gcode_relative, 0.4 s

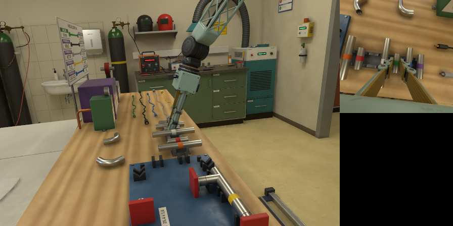R 744 -518 48, 34 1 -94, 1 -100 0, 25. Base. Camera 879 448 394, -13 -95 -29, -99 15 -6

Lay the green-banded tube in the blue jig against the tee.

G91 G1 X-1.2 Y6.5 Z33.0 A-0.4 B0.2 C-1.8 S0.0
